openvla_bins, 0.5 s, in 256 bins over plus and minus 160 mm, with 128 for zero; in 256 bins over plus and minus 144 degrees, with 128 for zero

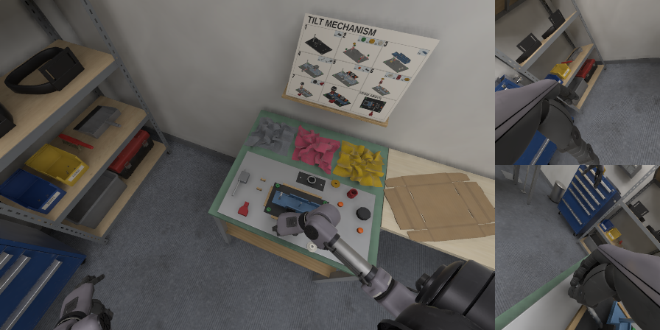R 146 265 839, 3 43 90, -100 3 2, 4, tips 17 37 124, 21 50 121, 5 61 125, -12 43 56, -28 40 50. L -447 408 664, 0 50 87, 58 71 -41, 96, tips 15 12 123, 26 -105 124, 5 -106 125, -16 -106 122, -40 -102 103. Base. Head -36 60. Camera 1668, 0 -50 -87

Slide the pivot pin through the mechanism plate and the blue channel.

132 121 131 129 128 128 0 128 132 126 128 126 127 128 125 126 128 128 128 128 128 128 128 128 128 128 128 128 255 128 128 128 128 128 128 128 128 128 128 128 128 128 128 128 128 128 128 128 128
